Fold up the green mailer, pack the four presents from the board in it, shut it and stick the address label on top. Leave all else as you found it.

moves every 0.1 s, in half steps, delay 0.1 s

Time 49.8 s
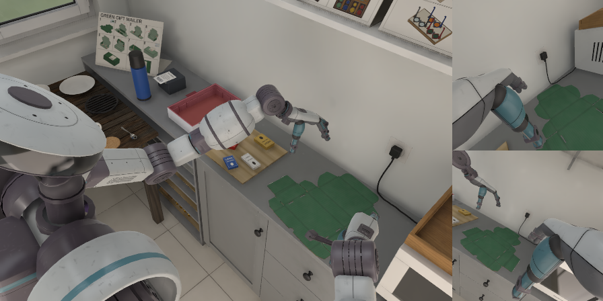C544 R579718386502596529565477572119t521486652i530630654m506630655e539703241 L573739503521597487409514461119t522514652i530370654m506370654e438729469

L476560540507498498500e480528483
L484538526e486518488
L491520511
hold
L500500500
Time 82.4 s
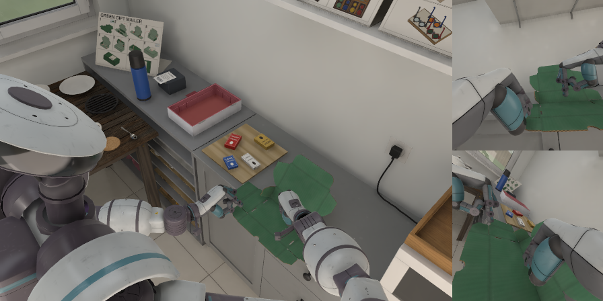C544 R549780457497593538481463591000t530554600i526560654m508554593e570687313 L508781466578559521466567434000t529446600i526440654m508446593e343756436

R506496502493480502500 L494504482505496497500
R506498502492474504500e497366628 L489508475505496497500
R509498502489470504500e484390625 L488510471505496497500
R509498502486466504500e476420613 L489508470507496495500
R506500502486468504500e474450593 L489510470507496495500
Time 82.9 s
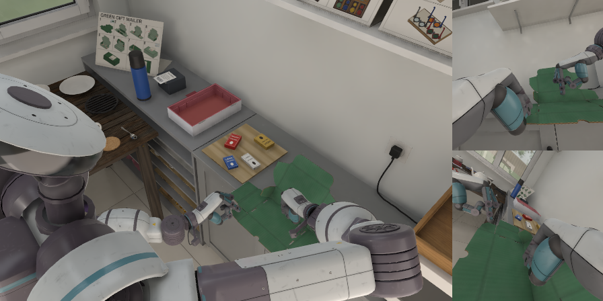C544 R551780457488594531462467587000t530554600i526560654m508554593e571658338 L506782460579556526471571436000t529446600i526440654m508446593e342758428

R502502501490478502500 L493506481
L498502493501500498500
hold
hold
hold
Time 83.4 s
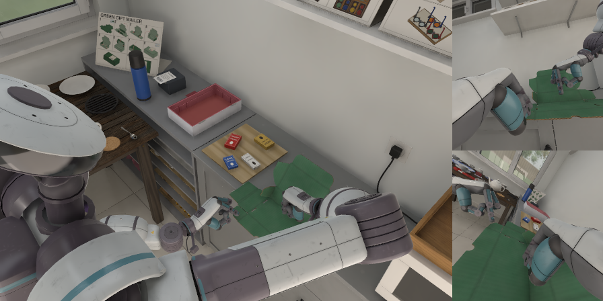C544 R551780457483596524452471583000t530554600i526560654m508554593e568651351 L505783457580553529474574438000t529446600i526440654m508446593e341759424

hold
R498502499 L498500499
R498502499 L497498497
hold
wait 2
R492520494503504500500e509530474
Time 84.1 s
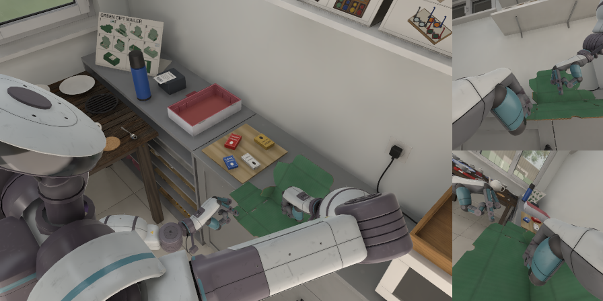C544 R551780457483596524452471583000t530554600i526560654m508554593e568651351 L504782457580553529473574438000t529446600i526440654m508446593e341759423

R489538488504506498500e514558452
R492544485504506498500e514564452
R498530493504504498500e508550462
R498520496
hold
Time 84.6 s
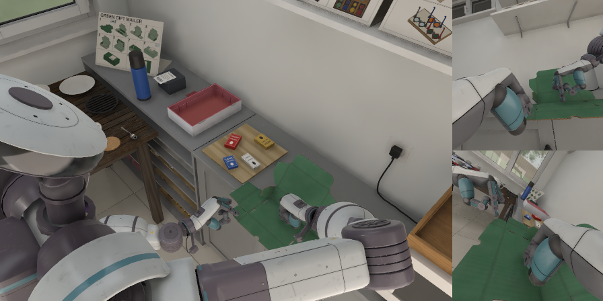C544 R549787455485595527455469584000t530554600i526560654m508554593e570662342 L505782457580553529473573438000t529446600i526440654m508446593e340759424

hold
hold
hold
hold
hold
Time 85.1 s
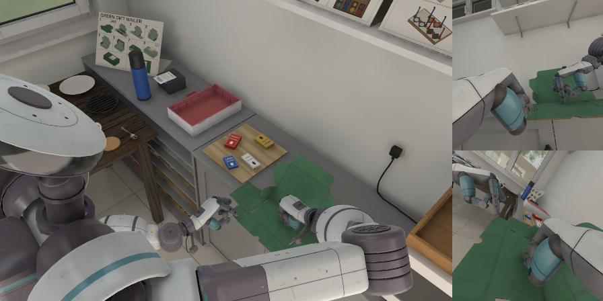C544 R549788455485595527455469584000t530554600i526560654m508554593e570664342 L504782457580553529473573438000t529446600i526440654m508446593e341759424

R501500498
hold
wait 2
R500502500
R500504500
R500506500
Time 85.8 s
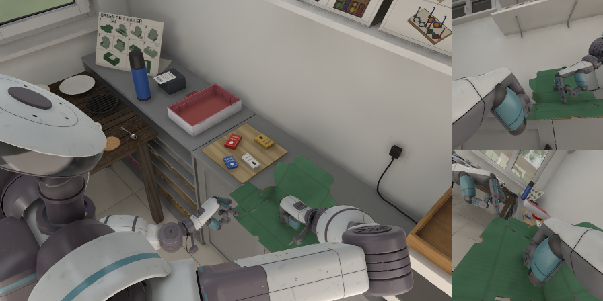C544 R549788455485595527455469584000t530554600i526560654m508554593e570664341 L504782457580553529473573438000t529446600i526440654m508446593e341759424

R500506500
R500508500
hold
R502508501
R506508502
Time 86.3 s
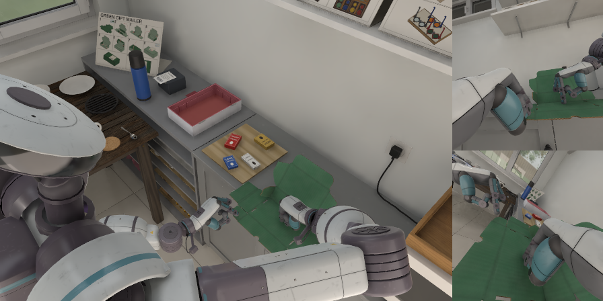C544 R549788455485595527455469584000t530554600i526559654m508554593e570664342 L504782457580553529473574438000t529446600i526440654m508446593e341759423

R509506505
R512506505
R513506506
R515506504
R512506505
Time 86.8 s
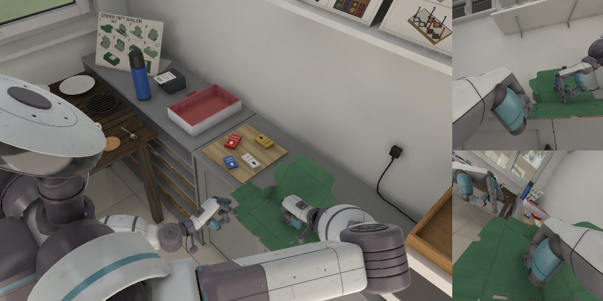C544 R551788456485595527455469583000t530554600i526560654m508554593e570664343 L504783457580553529473573438000t529446600i526440654m508446593e341759423

hold
R504508501
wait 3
R503508500
R506508502
R510506503
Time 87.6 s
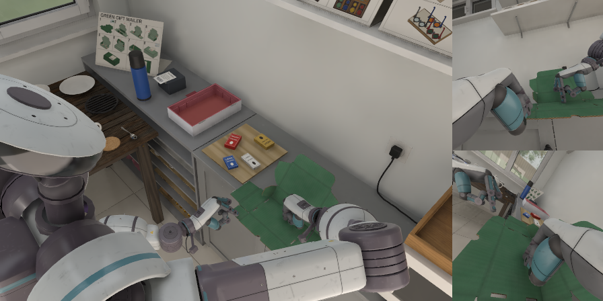C544 R553789456485595527455468583000t530554600i526560654m508554593e570664344 L504782457580553529473574438000t529446600i526440654m508446593e341759423

R512508505
R510508503
R507506504
R506506502
hold
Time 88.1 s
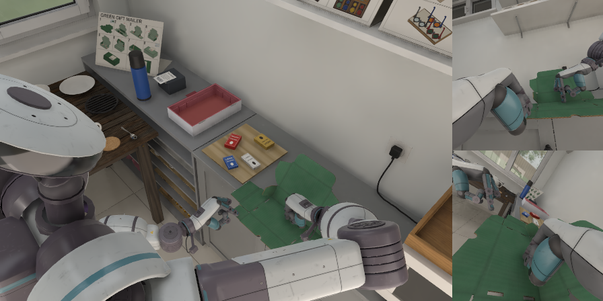C544 R555789457485595527455469583000t530554600i526560654m508554593e569664345 L504782457580553529473574438000t529446600i526440654m508446593e341759423

hold
R501502498500500497500 L517506464
R498496499e503500487 L532512431500502500500
R497490500e504502485 L542514413500504500500
R496488499 L543512418500504500500
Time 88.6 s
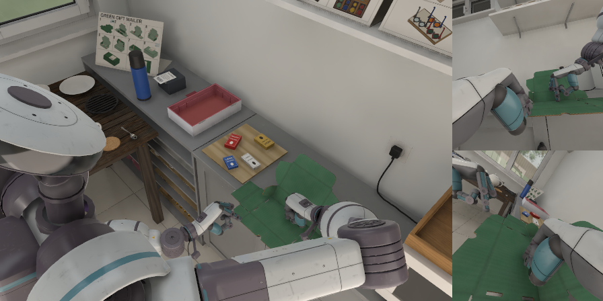C544 R555788458486595527454469583000t530554600i526560654m508554593e569664344 L507784450580553528473573438000t529446600i526440654m508446593e343762419

R493488499 L541520430
R491490498 L541526445e543518474
R491492498 L543528455
R493494499 L543526461
R497498497 L534518479
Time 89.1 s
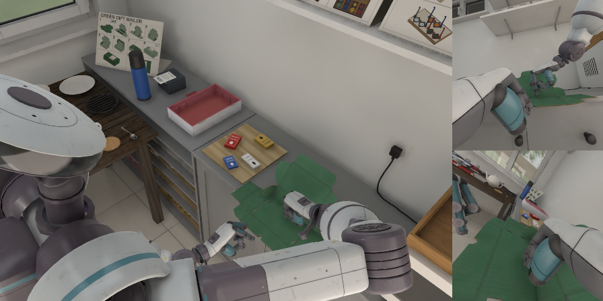C544 R553785457486595527454469583000t530554600i526560654m508554593e570663342 L519789433580553527473574438000t529446600i526440654m508446593e355767410

L523508501
L518502513
L514502512
L508502506
hold
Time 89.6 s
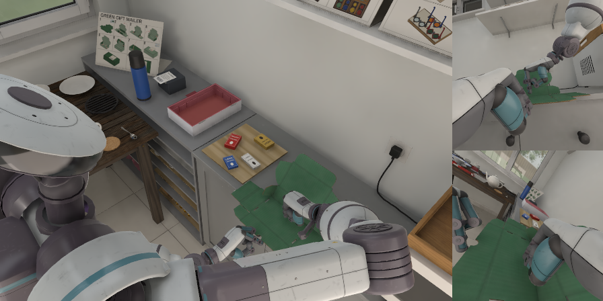C544 R552785457486595527454469583000t530554600i526560654m508554593e570662342 L526791432580553527472573438000t529446600i526440654m508446593e361769409

L500500500
hold
hold
hold
R500516500 L480504512
R500530500 L461506525
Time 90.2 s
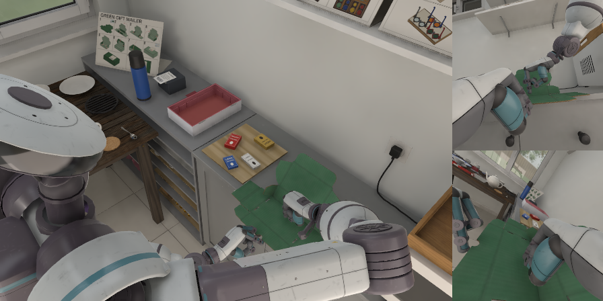C544 R552785457486595527454469583000t530554600i526560654m508554593e570662342 L526791432580553527472573438000t529446600i526440654m508446593e362769409

R498538499 L450508531
R497532500501498498500 L453506534
R498530499 L462516549
L477522562500498500500
R500530500 L505516554
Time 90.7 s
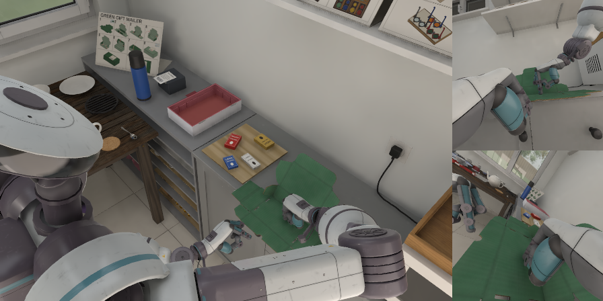C544 R552789457486595528454468583000t530554600i526559654m508554593e569667342 L514794440580553527472573438000t529446600i526440654m508446593e351765415

Ri500501500 L527504530
L528476516
Ri500502501 L518454510
Ri499503501 L520444517i500498501
L529446524
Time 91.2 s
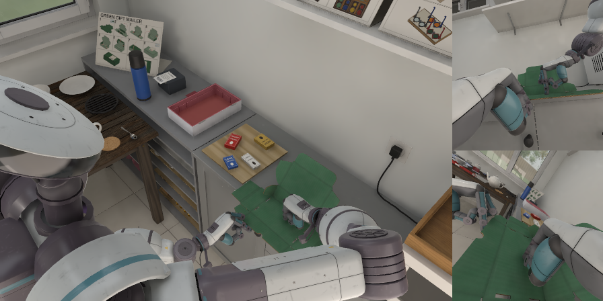C544 R553789457485595529454468583000t530553600i526559653m508554593e570667342 L517792447580553527472573438000t529446600i526444652m508446593e353765418

Ri500501500 L538452532i499495502e527502520
L544464537i499495502
Ri500502501 L549480541i499494502
Ri500502501 L549496541i499493502
R497530500 L546512541i499492502
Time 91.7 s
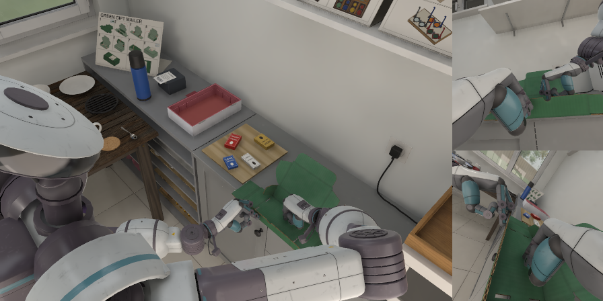C544 R553789457485595529454468583000t530553600i526559653m508554593e570667342 L525782454580553527472573438000t529446600i526444652m508446593e360766422

L544522537
L528522526i498493502
L511512512i498492502
Ri500499499 L489498491e483498501
L467486477499502504500
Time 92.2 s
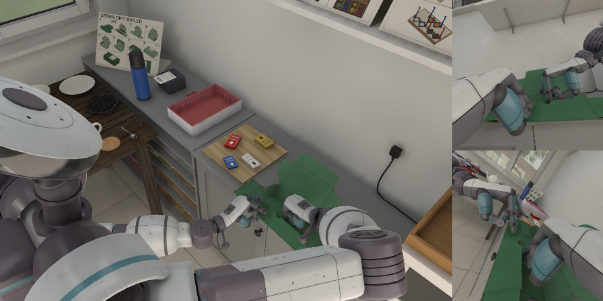C544 R553789457486595529454468583000t530554600i525562654m508554593e569667342 L531783460581553527473574438000t529446600i526440654m508446593e367767424

Ri500498499 L445492472497512510500i499494502
L436504480493520518500
Ri499504502 L442506506492524522500i500498501e432444599
Ri499502501 L458504528492522525500i501504499
Ri500501501 L478502529496514517500
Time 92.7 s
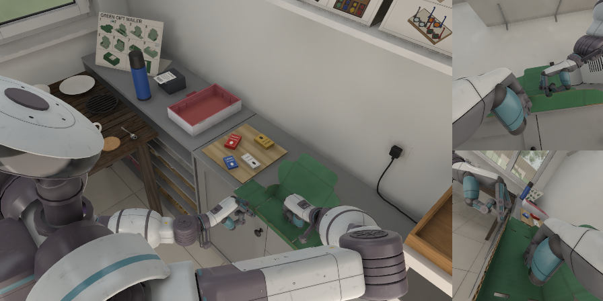C544 R553788457486595529454468583000t530555600i525562654m508554593e570667342 L518783454576563516457567440000t529446600i525435655m508446593e351760434

Ri500498500 Li500504499
Ri501496499
hold
hold
Ri501496498
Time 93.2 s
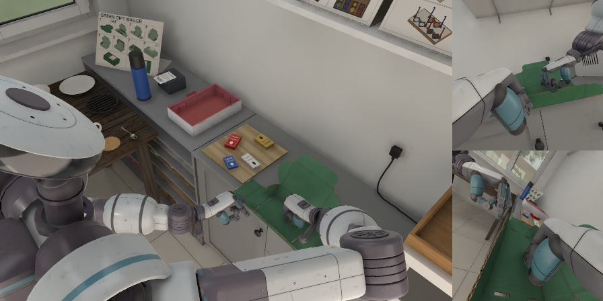C544 R553789457486595529454468583000t530554600i526561654m508554593e570667342 L514783457572569510449563441000t529446600i526440654m508446593e348753445

Ri501496499 L503502505
Ri501496499
Ri501495498 L505502504
Ri501496499
Ri500497499
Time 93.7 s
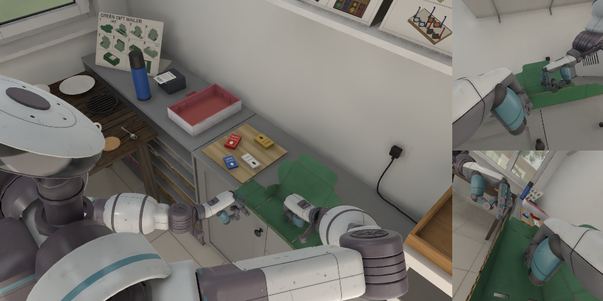C544 R553789457486595529454468583000t530554600i526560654m508554593e570667342 L515783458572569510449563441000t529446600i526440654m508446593e348753445

Ri500498499
Ri500497499 L494502513496506507500
Ri500498499 L479500532495516519500
Ri501496499 L472498552495522525500
Ri500497499 L475500560492522525500
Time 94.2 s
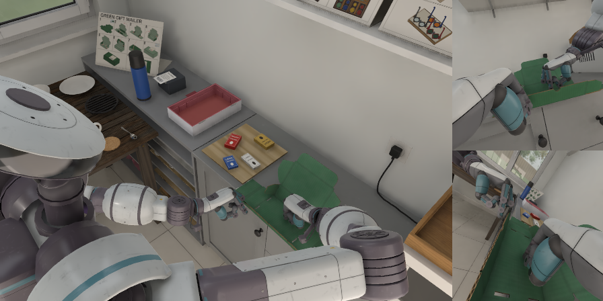C544 R553789457486595529454468583000t530554600i526560654m508554593e570667342 L512784461567574504440557444000t529446600i526440654m508446593e347747455

L491500560490520512500
Ri500498499 L513500556490520497500
L534502544491520489500
Ri500498500 L551500535496518492500
Ri500499500 L554502522502520494500
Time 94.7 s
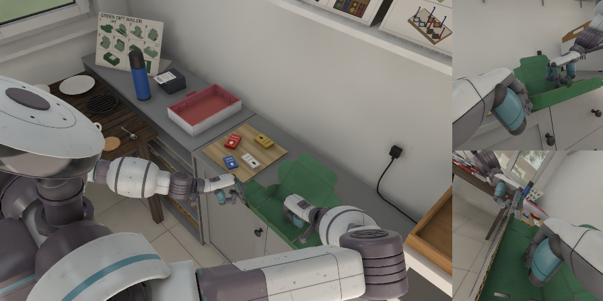C544 R553789457486595529454468583000t530554600i526560654m508554593e570667342 L514784473564576487429552453000t529446600i526441653m508446593e348732473

Ri500498499 L548504512507526495500i500499500
Ri500497499 L537504503507532498500
L530504499508536499500i500500501
Ri501495498 L524504499509538502500
Ri501496499 L521506497509538505500i500501500
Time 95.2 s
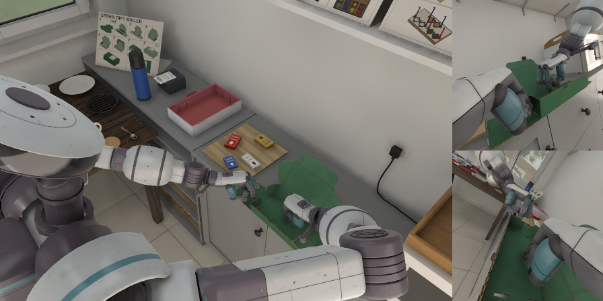C544 R553788457486595529454468583000t530554600i526560654m508554593e570667342 L524784474561576475420556478000t529446600i526441653m508446593e362726483

L522506495511536509500i500499500
Ri501495498 L521508491509534511500i500499500e568440547
Ri501496499 L520508486511534509500
L519516474512536505500i499498501
Ri501495498 L516516474510530501500i499497501
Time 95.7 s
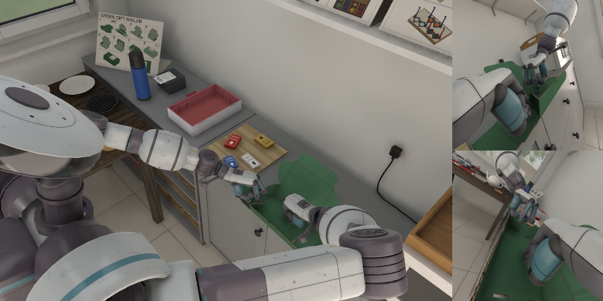C544 R553788458486595529454468583000t530554600i526560654m508554593e570667342 L529786470546582466415552510000t529446600i526441653m508446593e378712495

Ri501496498 Li499498501
L501498508497498500500
Ri501494498 L492486525493486499500i500501500
L483484533491480495500
Ri501493498 L477488530491476495500
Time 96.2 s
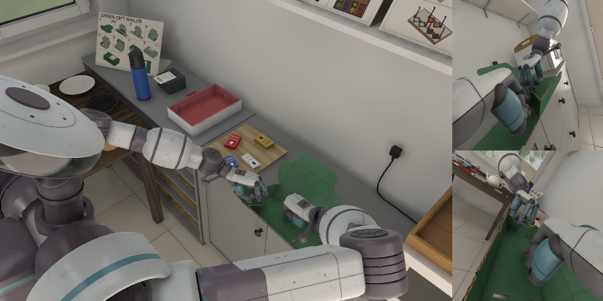C544 R553788457486595529454468583000t530555600i526560654m508554593e570667342 L529785471546581465416553513000t529446600i526439654m508446593e381711496

Ri501495498 L477492525490474497500i500501500
L477492525490474497500i500501500
Ri500496499 L482496519493480496500
L491500511
Ri500497499
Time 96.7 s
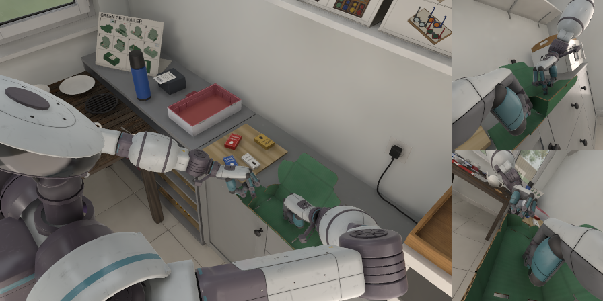C544 R553788457486595529454468583000t530554600i526560654m508554593e570667342 L523782476555577469417556492000t529446600i526440654m508446593e367715492

Ri501496498
hold
hold
Ri501495498
Ri501494498 L502504501
hold
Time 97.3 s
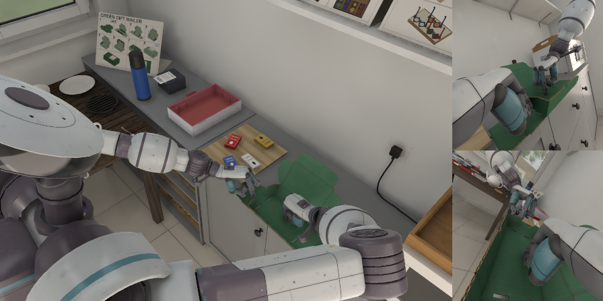C544 R553788458486595529454468583000t530555600i526560653m508554593e570667342 L523782477556577469418556492000t529446600i526440654m508446593e367716491

Ri501493498
hold
hold
Ri501495498 L488502514490490497500
L477500528477480493500
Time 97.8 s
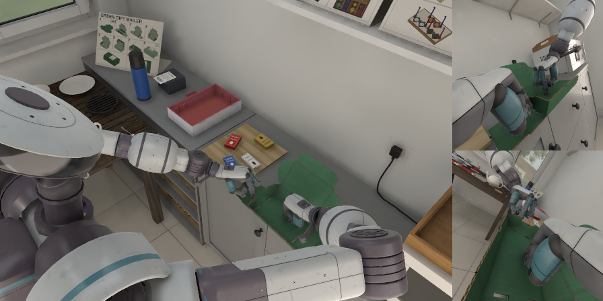C544 R553788457486595529454468583000t530554600i526560654m508554593e570667342 L523782477556577469418556491000t529446600i526440654m508446593e367716491

L469502534472474492500
Ri501494498 L472500534472474492500
Ri501493497 L471502531474476494500
Ri501494498 L471502531475476492500
L464506530475476489500
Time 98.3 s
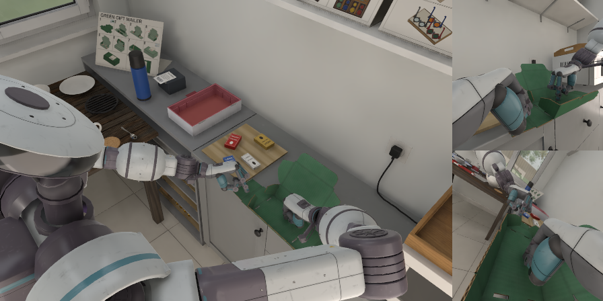C544 R553788458486595529454468583000t530554600i526559654m508554593e570667342 L515781485568565465427555460000t529446600i526440654m508446593e355726481

L457514526475476487500
L454516524473476485500
Ri501494498 L452518523474478484500
L451518521474478484500
L453524518476480485500
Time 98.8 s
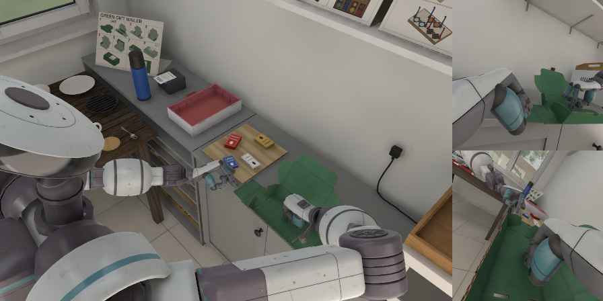C544 R553789457486595529454468583000t530554600i526559654m508554593e570667342 L503782491581548467444550435000t529446600i526440654m508446593e343739462

L463546510485486490500e489546426
L478566505494492495500
L504566498
L527548496
L536518488
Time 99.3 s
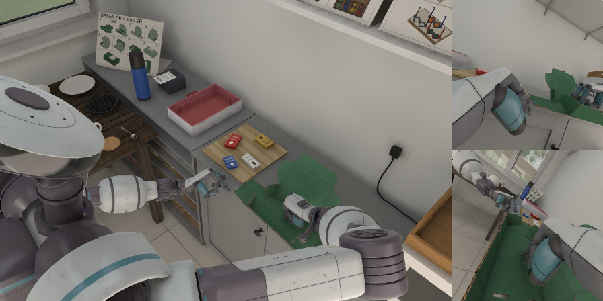C544 R553789457486595529454468583000t530554600i526560654m508554593e570667342 L498794493587539470453547425000t529446600i526440654m508446593e342750447

L533490483
L529468488
L525444495i500501500
L531438492500504506500
L543440484502506513500
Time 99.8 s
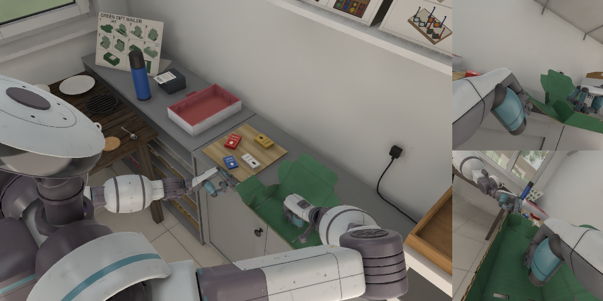C544 R553789457486595529454468583000t530554600i526559654m508554593e570667342 L505786490587540470453547425000t529446600i526440654m508446593e345751447

L555452475503508518500
Ri501495498 L560468467503510524500
L561486465507508529500i500499500
L560502467510504529500
Ri500497499 L551510470509502523500
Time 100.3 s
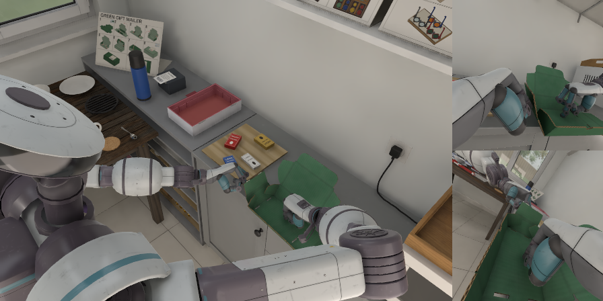C544 R553789457486595529454468583000t530553600i526559653m508554593e570667342 L519778481575557467440540431000t529446600i526441653m508446593e350740466

L542510472507502516500i500498501
L526506485504502511500
L507506498
L476510513500500500500i499499500
L451518521500500497500
